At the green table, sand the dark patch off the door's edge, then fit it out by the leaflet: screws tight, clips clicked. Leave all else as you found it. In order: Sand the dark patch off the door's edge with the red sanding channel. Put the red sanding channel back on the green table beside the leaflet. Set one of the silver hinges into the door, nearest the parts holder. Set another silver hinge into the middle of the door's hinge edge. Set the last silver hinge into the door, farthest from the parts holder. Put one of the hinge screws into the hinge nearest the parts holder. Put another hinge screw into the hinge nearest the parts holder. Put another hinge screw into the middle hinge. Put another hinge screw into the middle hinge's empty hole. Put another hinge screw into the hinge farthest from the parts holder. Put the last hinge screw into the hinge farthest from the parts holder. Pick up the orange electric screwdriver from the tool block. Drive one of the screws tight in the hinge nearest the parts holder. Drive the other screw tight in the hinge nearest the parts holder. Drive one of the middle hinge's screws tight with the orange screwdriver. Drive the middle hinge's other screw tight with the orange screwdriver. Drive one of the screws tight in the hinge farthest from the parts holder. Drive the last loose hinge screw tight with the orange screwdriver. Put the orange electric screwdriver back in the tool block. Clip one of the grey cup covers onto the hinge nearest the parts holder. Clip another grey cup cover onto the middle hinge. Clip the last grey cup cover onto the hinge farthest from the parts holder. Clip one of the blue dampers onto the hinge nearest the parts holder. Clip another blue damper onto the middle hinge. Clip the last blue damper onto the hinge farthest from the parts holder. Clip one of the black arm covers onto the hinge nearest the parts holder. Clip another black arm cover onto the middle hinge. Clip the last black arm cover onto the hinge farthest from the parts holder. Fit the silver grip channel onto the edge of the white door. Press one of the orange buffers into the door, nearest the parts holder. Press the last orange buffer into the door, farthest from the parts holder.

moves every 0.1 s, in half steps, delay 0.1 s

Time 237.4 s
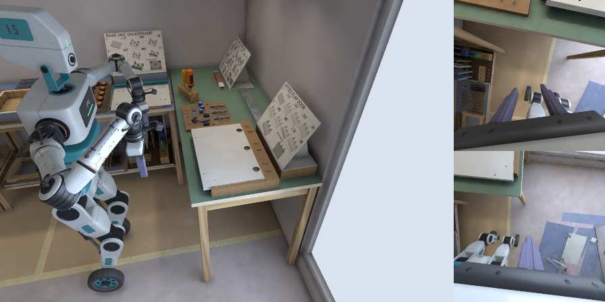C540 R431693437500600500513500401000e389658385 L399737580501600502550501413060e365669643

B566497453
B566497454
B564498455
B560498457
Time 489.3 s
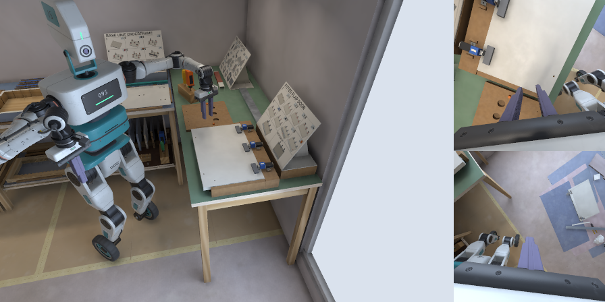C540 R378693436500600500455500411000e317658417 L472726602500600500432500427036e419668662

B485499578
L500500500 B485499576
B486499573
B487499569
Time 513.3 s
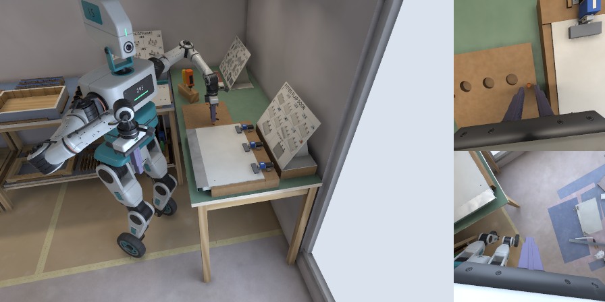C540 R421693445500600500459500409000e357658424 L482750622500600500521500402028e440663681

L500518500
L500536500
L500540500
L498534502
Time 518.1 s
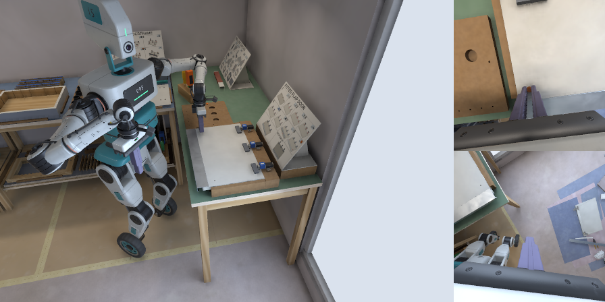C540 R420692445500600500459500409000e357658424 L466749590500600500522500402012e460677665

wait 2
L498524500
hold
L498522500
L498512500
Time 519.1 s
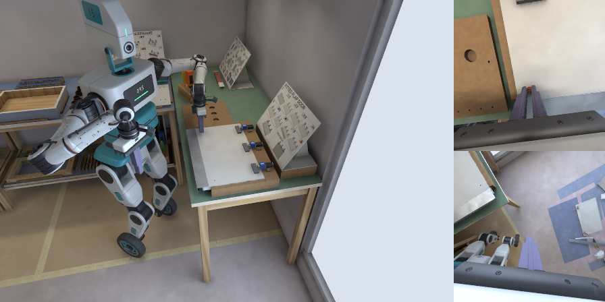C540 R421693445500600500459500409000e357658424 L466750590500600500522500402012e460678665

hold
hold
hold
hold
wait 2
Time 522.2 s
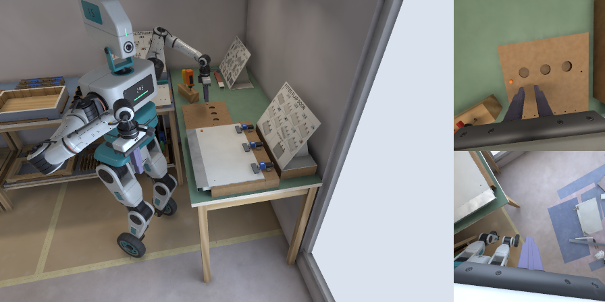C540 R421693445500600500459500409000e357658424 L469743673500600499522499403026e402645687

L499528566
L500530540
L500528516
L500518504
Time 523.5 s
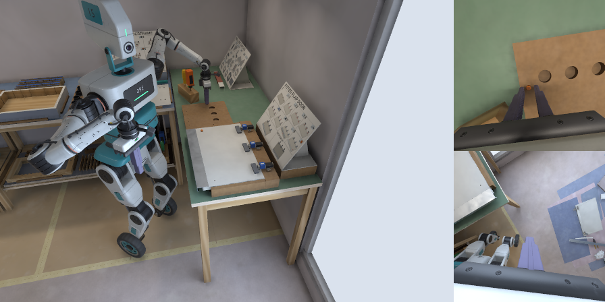C540 R421693445500600500459500409000e357658424 L468757683500600500522500403026e406649688

hold
hold
L500498500500502500474
hold
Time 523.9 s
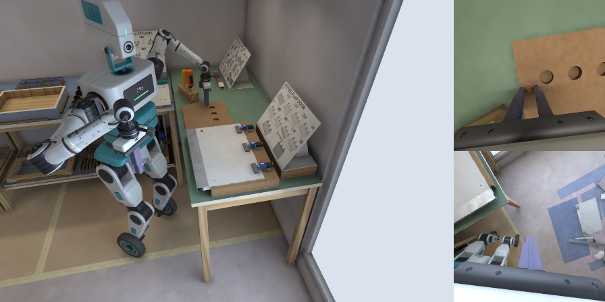C540 R421693445500600500459500409000e356658424 L468759683500600500522500402026e406649688

hold
hold
hold
hold
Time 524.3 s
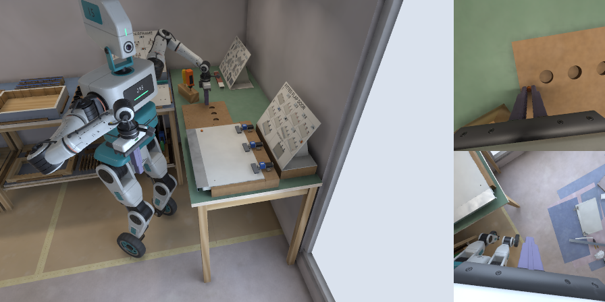C540 R421693445500600500459500409000e356658424 L468759683500600500521500402012e406649688

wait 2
L500478500
L502456496
L501448476
L505448451
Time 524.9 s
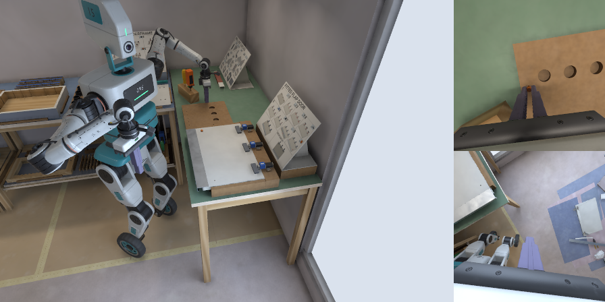C540 R421693445500600500459500409000e356658424 L469751681500600500521500402012e403646687

L508464423e504500500
L510484404
L511492396
L511494394
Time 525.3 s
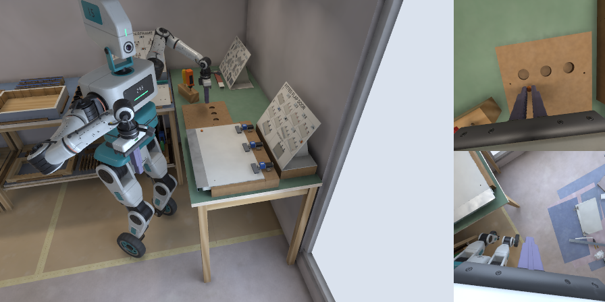C540 R421693445500600500459500409000e357658424 L471745661500600500521500402012e407647687

L513494394
L511494396
L511492396
L511492394
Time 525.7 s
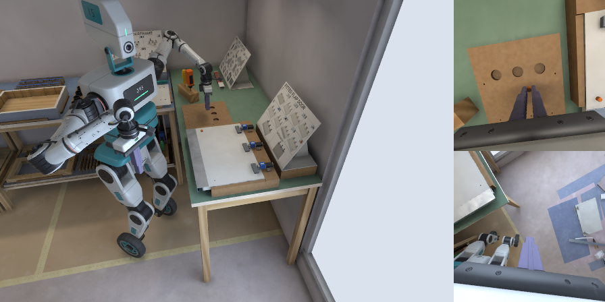C540 R421693445500600500459500409000e357658424 L473743638500600500521500402012e422652687

L511492394
L511494396500498500500
L513494394
L513494396
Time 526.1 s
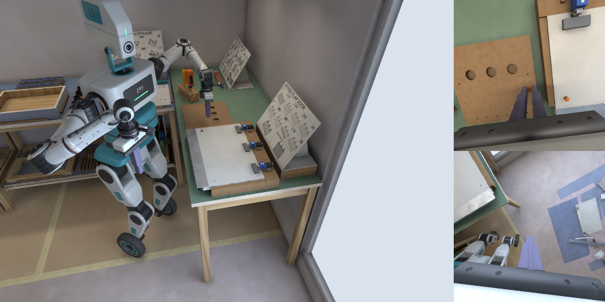C540 R421693445500600500459500409000e357658424 L475742614500600501522501402012e442664680

L511494396e592546440
L511494394
L513494394
L511496396
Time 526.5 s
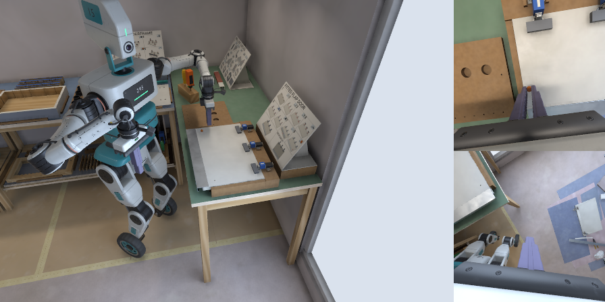C540 R421693445500600500459500409000e357658424 L478741591500600501522501402012e463674664

L511496396
L511496394
L511496394
L511496394
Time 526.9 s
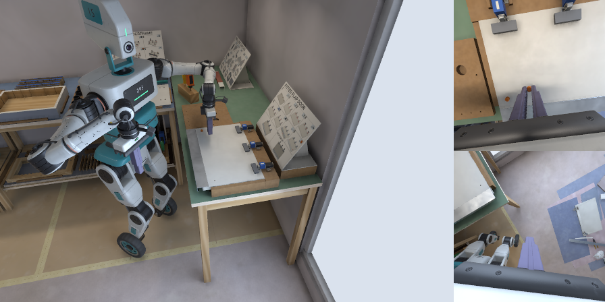C540 R421693445500600500459500409000e357658424 L480740567500600501522501402012e476680641

L511498394
L511498396
L511496396
L511498394
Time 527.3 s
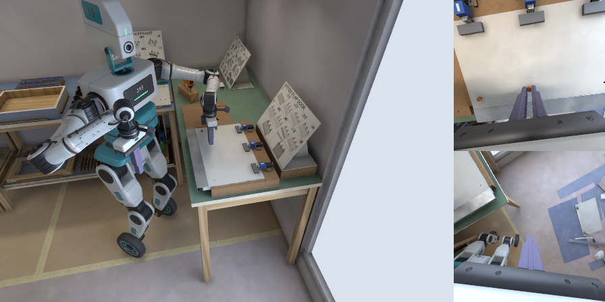C540 R421693445500600499459500409000e357658424 L483739544499600501522501402012e481681618

L511498394
L513498396
L513498396
L513498394
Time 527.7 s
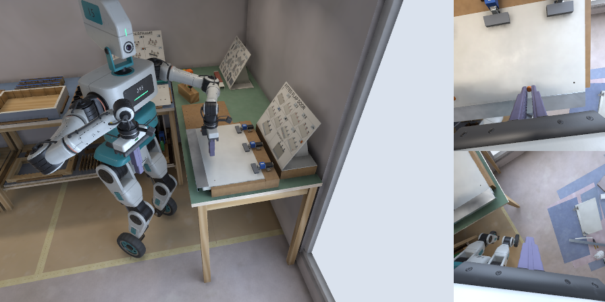C540 R421693445500600499459500409000e357658424 L485738520499600501522501402012e480680594

L513500394
L513500396
L512500404
L511504418
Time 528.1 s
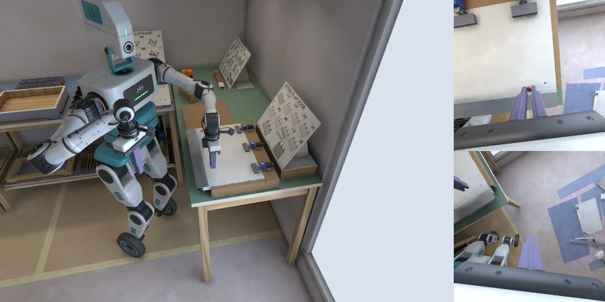C540 R421693445500600499459500409000e357658424 L487738498499600501522501403012e471675570

L508514447
L507522473
L505518491
hold
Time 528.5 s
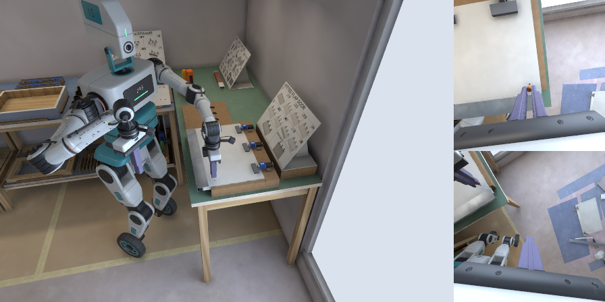C540 R421693445500600500459500409000e357658424 L488742490500600501522501402012e464674561

hold
hold
L500508500
L502518500
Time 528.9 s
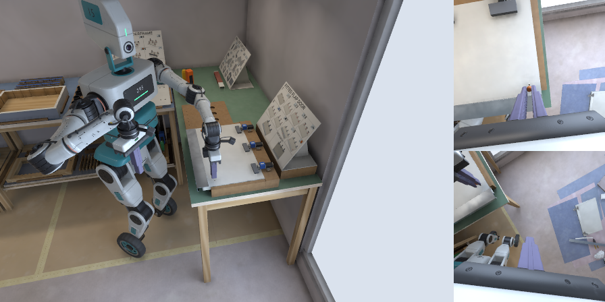C540 R421693445500600500459500409000e357658424 L488743490500600500522500402012e464675561

L502522500
L500520500
L498518500
L500516500
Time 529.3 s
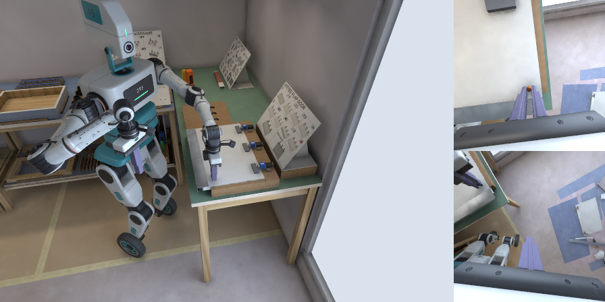C540 R421693445500600500459500409000e357658424 L488747490500600500522500402012e463677561

L502510500
L500504500
hold
hold
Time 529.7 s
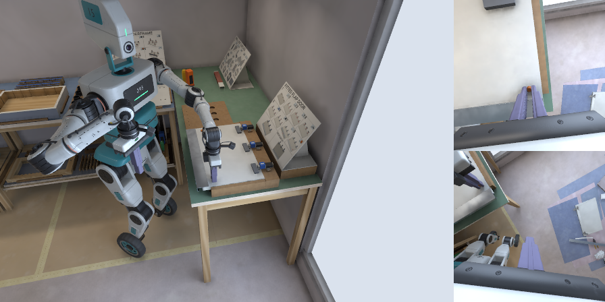C540 R421693445500600500459500409000e357658424 L488748490500600500522500402012e463677561

L500508500
L500516500
L500522500
L500528502
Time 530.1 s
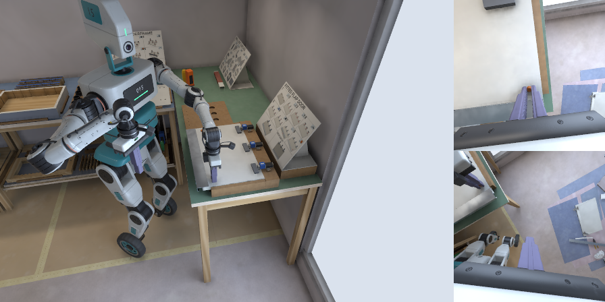C540 R420692445500600500459500409000e357658424 L488749490501600500522500402012e463678560

L500528500
hold
hold
hold
L500512500
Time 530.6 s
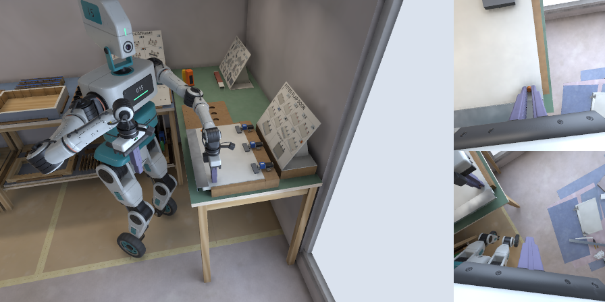C540 R420692445500600500459500409000e357658424 L488749490501600500522500402012e462678560

L500502500
L500500500
L500500500500500500514
hold
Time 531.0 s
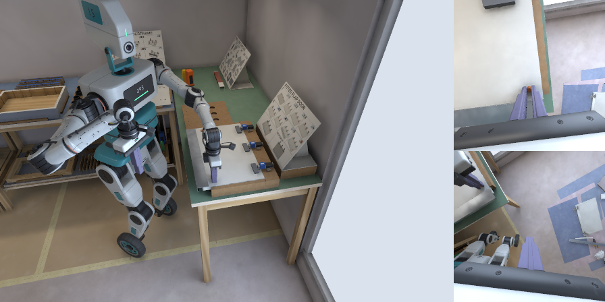C540 R421692445500600500459500409000e357658424 L488749490500600500522500402012e463678560

hold
hold
hold
hold
hold
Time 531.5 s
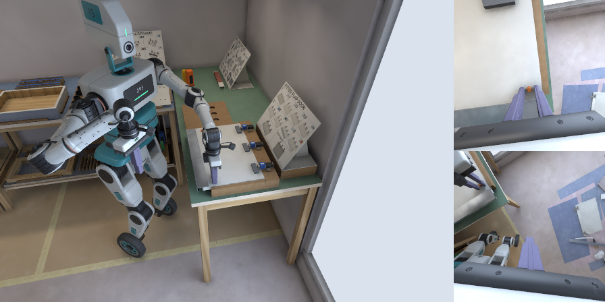C540 R421692445500600500459500409000e357658424 L488749490500600500522500402026e463678560

hold
L500482500
L500462500500500500534
L501444506
L500432516
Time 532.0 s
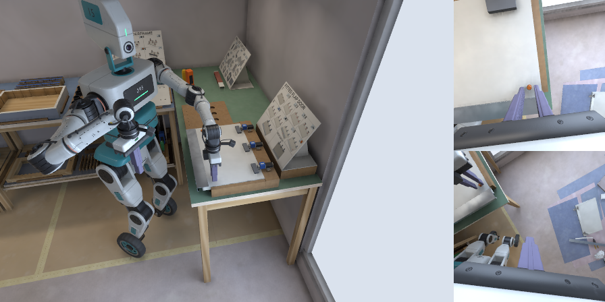C540 R421693445500600500459500409000e357658424 L488742491500600500522500402026e465674562

L499426530
L498426540
L498432540
L498444536500500502500
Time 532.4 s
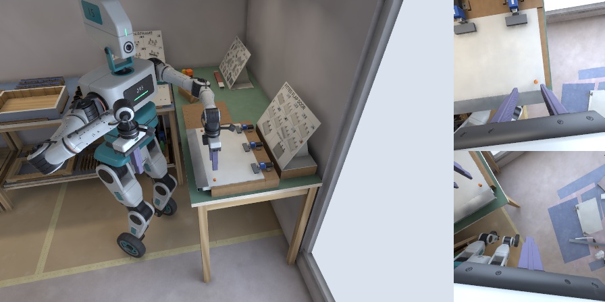C540 R421693445500600500459500409000e357658424 L488726498501600500522500402060e472669571

L499460526
L500476516
L499488508
hold
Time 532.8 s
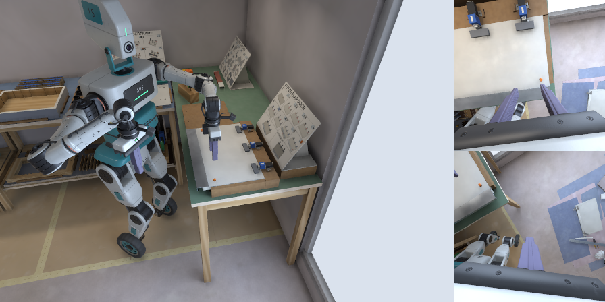C540 R421693445500600500459500409000e357658424 L488719503500600500522500402060e475666575

L500500500
hold
hold
hold
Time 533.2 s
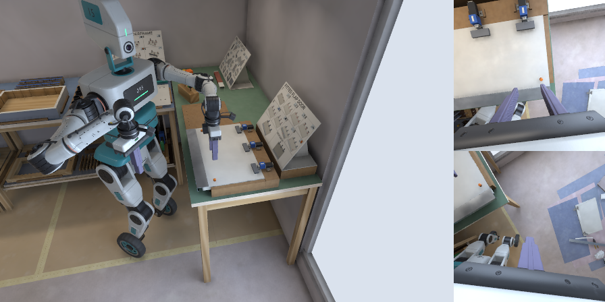C540 R421693445500600500459500409000e357658424 L488719503500600500522500402060e475666575

hold
hold
hold
hold
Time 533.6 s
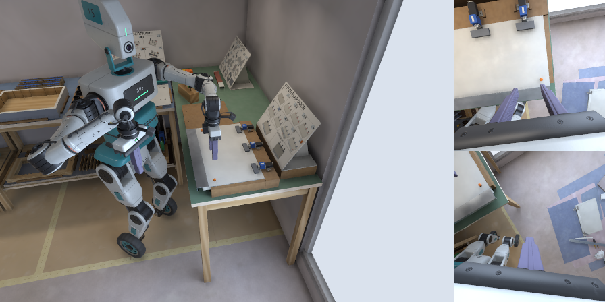C540 R421693445500600500459500409000e357658424 L488719503500600500522500402060e475666575

done
